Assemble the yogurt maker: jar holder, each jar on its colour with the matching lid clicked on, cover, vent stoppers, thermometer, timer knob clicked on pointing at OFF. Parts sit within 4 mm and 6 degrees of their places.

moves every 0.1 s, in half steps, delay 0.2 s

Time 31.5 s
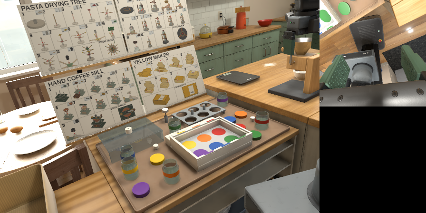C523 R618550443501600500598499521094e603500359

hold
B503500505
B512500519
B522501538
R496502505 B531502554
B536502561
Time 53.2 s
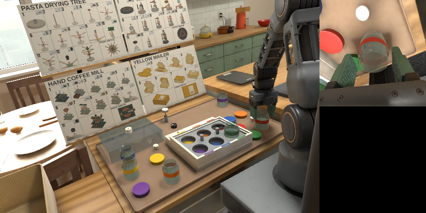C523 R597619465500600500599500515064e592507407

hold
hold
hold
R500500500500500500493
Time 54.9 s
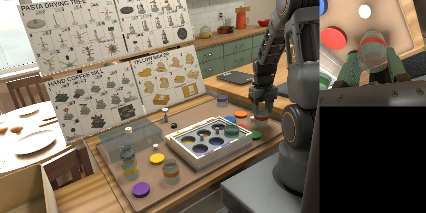C523 R595611465500600500599500516048e590504400

R396470484499478502500
R391480483499476502500
R388482483499476502500
R390490485500478503500
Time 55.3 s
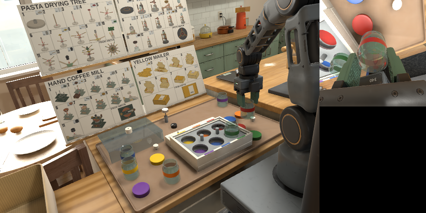C523 R575601462501600500595499531048e585502393

R397504485500478503500
R427526489500484500500
R461542495500492500500
R486532499
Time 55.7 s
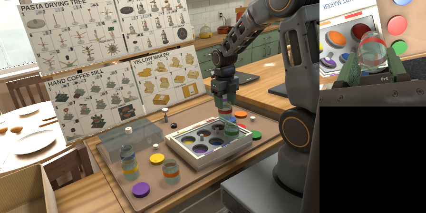C523 R552600458500600500589500546048e579503394

R496512499
hold
hold
hold
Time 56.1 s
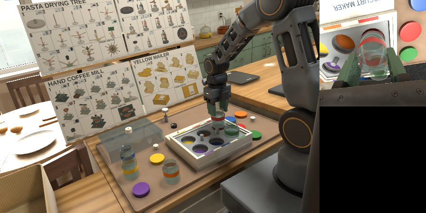C523 R549606458500600500588500548048e578504397

hold
R500506500
R500512500
R500522500
R500528500
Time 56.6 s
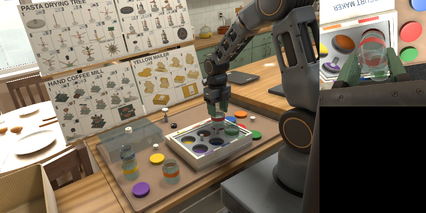C523 R549607458500600500588500548048e577504397

R500530500
R500526500
R501514498
hold
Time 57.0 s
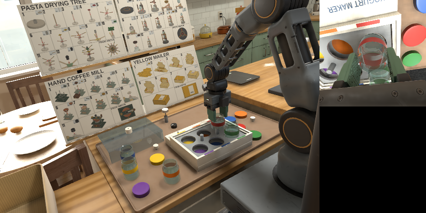C523 R549613458500600500588500548048e576506401

hold
R500500500500500500510
R500500500500500500509
hold
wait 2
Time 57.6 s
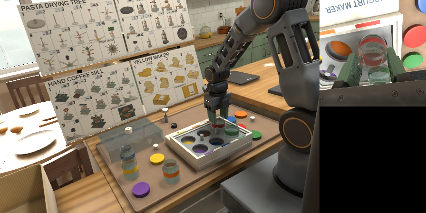C523 R549614458500600500588500548048e576506401

hold
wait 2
R495476496500498500500
R487452487500496500507
R465454460500490500500
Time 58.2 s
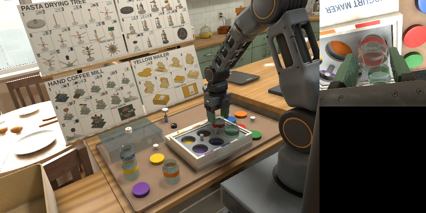C523 R549613458500600500588500548057e576505400

R444472435500484500500
R431488423500480500500
R428500417500478500500
R428506417497480500500
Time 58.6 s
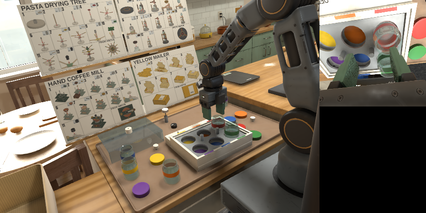C523 R540605448500600501583499556064e577502390

R426508419497480500500
R428508417499478502500
R428508417499478502500
R426506416499480502500
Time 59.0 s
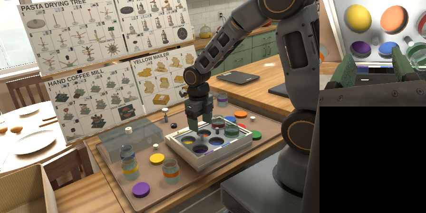C523 R524606430500600501573499568064e573502386

R426506416499480502500
R426508416499478502500
R429510421500480500500
R441516436500484500500
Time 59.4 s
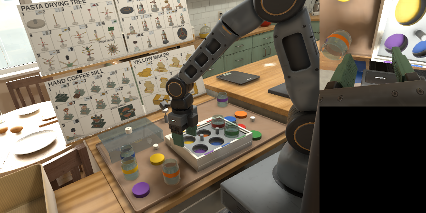C523 R508607412500600501562499579064e566503383

R456520453497488500500
R477514474
R493506492499498502500
hold
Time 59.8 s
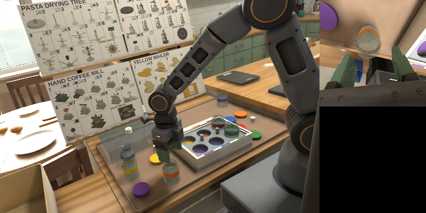C523 R497610399501600500552499585064e559506381

hold
hold
hold
R500516500
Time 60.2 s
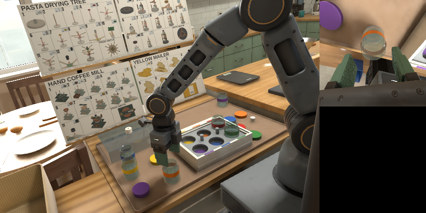C523 R497611399500600500552500585064e559506381

R500534500
R500540500
R500534500
R500518500
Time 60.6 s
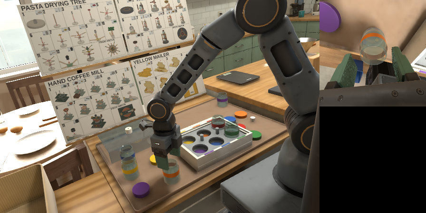C523 R497617399500600500552500585064e556507382

hold
hold
R500500500500500500480
hold
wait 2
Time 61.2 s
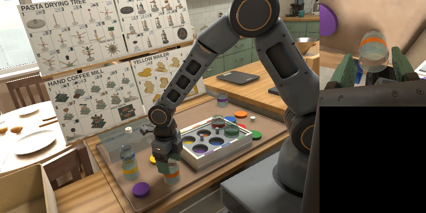C523 R497619399500600500552500585064e554508382

hold
hold
R502500501500500500493
hold
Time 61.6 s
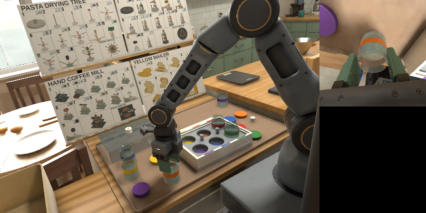C523 R497619399500600500552500585048e554508382

hold
hold
R502474501
R505448507
R519430525500506500500
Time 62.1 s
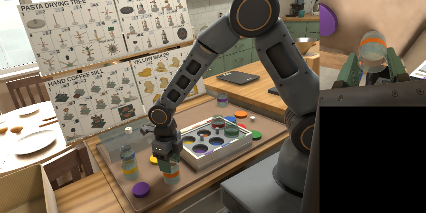C523 R497617399500600500552500585048e555508382

R532428546500514500500
R546446564500520500500
R555466576500524500500
R558476581501526498500
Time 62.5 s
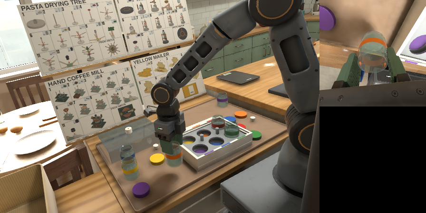C523 R503603408499600500560500580048e567503382

R560478583501524498500
R560478585501524498500
R558480584500526500500
R558480584500526500500
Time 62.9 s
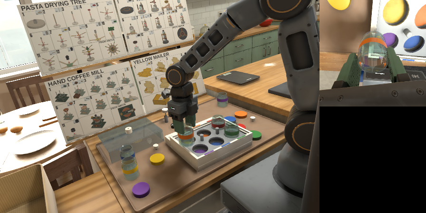C523 R516598426500600500574500568048e574502384

R557484583501524498500
R553508578501522498500
R543534565501520498500
R527550539503512500500
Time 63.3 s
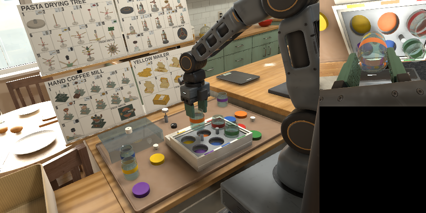C523 R529596443500600500585501553048e576502388

R512552517503506500500
R503534505500502500500
hold
hold
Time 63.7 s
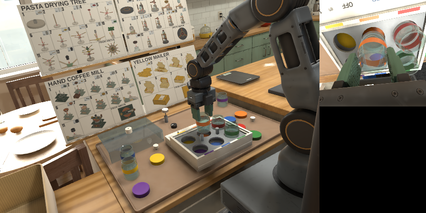C523 R532605449500600500588500548048e573504394

hold
R500508500
R503514500
R503522500
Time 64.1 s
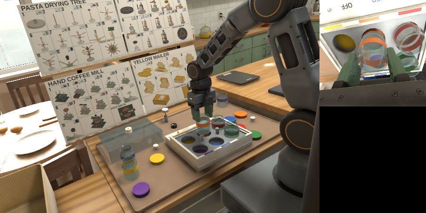C523 R533607449500600500588500548048e573504395

R500530500
R499532502
R499526502
R501514498
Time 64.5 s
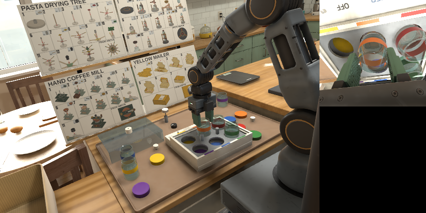C523 R533612449500600500588500548048e571506398

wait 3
R500502500500500500510
R500502500500500500509
hold
hold
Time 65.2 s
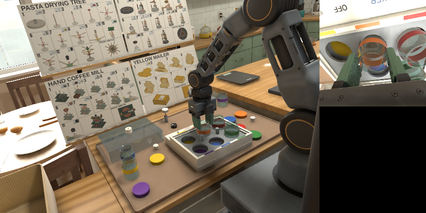C523 R533614449499600500588500548048e570506398

hold
hold
hold
hold
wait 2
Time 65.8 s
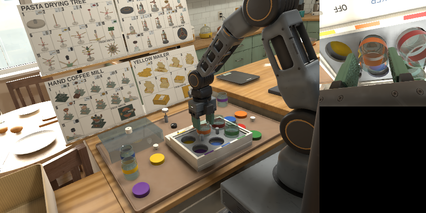C523 R533614449499600500588500548057e570506399

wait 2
R494474498
R481450495500498500507
R450454486500492500500
R416472477500488500500
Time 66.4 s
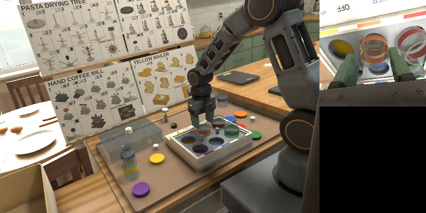C523 R531609448499600500588500548057e571505396

R398490471498486499500
R394500470500486500500
R394506470500486500500
R394508470500486500500
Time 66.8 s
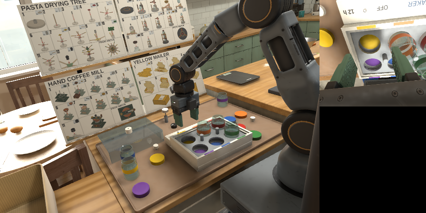C523 R511605443500600501582500557064e563507396

R392508469499486502500
R394506470499486502500
R394506473499486502500
R394508473499486502500
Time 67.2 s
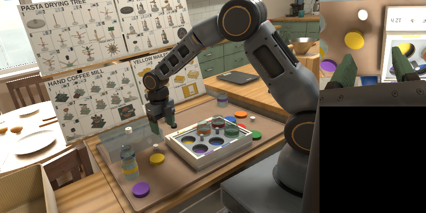C523 R487606436501600500576499565064e550514397

R394510470499486502500
R397510470502486501500
R416516477502490501500
R440520483499492502500
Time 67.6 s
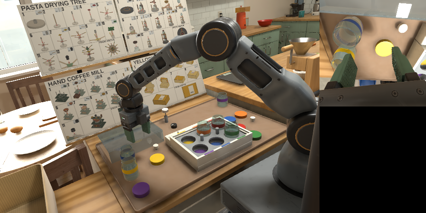C523 R465608430501600501569499573064e536525397

R468514492
hold
hold
hold
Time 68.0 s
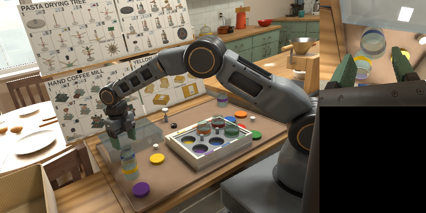C523 R456611427500600500566500575064e530532397

hold
hold
R502500501
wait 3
R500518500
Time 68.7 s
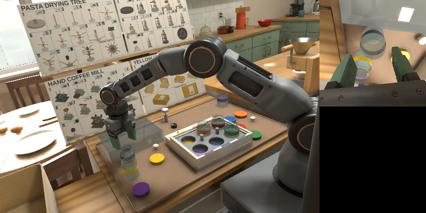C523 R457611428500600500566500575064e530532397

R499534502
R499540502
R502532501
R503520500
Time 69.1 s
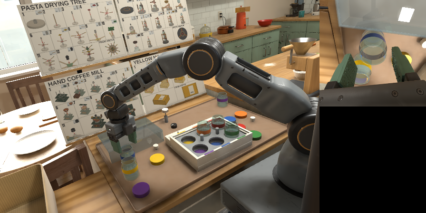C523 R456617428500600500566500575064e529534398

hold
hold
R500500500501500498480
hold
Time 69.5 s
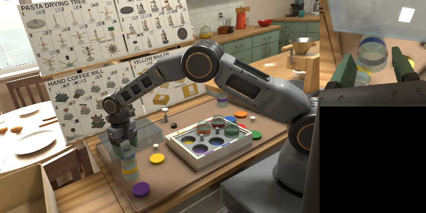C523 R457619428500600500566500575064e528535398

R500500500500500500500
hold
hold
R500500500500500500495
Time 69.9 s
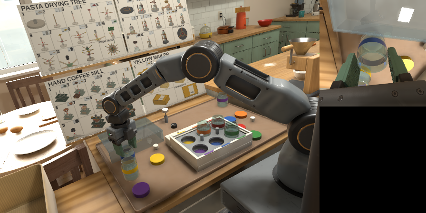C523 R457619428500600500566499575048e528535398

hold
R500500500500500500495
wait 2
R504476501
R514452501500502500500
R542442502500506500500
R572448503500508500500
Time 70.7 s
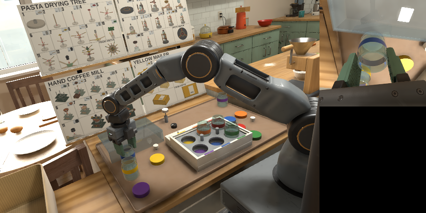C523 R457616428500600500566499575048e530532397

R590460505500510500500
R597472506500512500500
R602478506498512499500
R603480505498512499500
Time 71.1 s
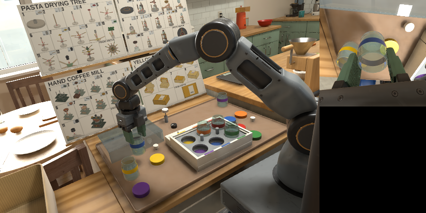C523 R473606429500600501571500571048e544518395

R603480505501512498500
R602480506501512498500
R602478506500512497500
R602478506498512499500
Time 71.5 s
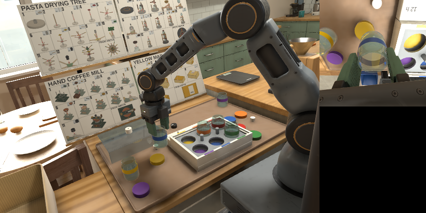C523 R495602430500600501577500564048e560507391

R602480506500512500500
R602480506501512498500
R603480505500512497500
R600486505500512497500
